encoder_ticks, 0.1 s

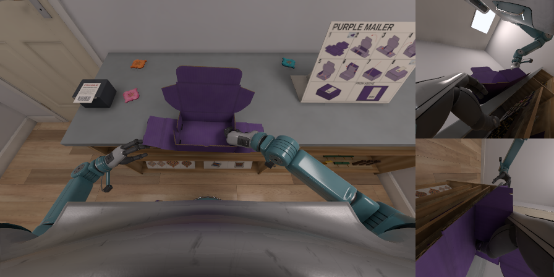R joints 12 39 -39 124 24 -36 -57, 446 -104 780, 79 3 -61, -2 100 1, 0, tips 15 38 124, 22 50 125, 6 50 124. L joints -6 29 6 78 138 -78 -117, 369 257 751, 43 -77 -47, -23 42 -88, 56, tips 15 -11 124, 21 -82 125, 4 -83 125. Torso joints 247. Base. Head 0 63. Camera 155 1 1280, 45 0 -89, 0 -100 0
2183,2494,1605,3460,2323,1636,1400,0,15,38,124,22,50,125,6,50,124,1981,2381,2115,2934,3616,1161,721,56,15,-11,124,21,-82,125,4,-83,125,247,0,0,2048,2048,2766

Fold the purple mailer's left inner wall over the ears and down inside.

2177,2493,1601,3441,2316,1657,1390,0,19,67,110,19,32,115,5,40,119,1997,2421,2102,2993,3598,1179,792,56,15,-11,124,21,-82,125,4,-82,125,246,0,0,2048,2048,2766
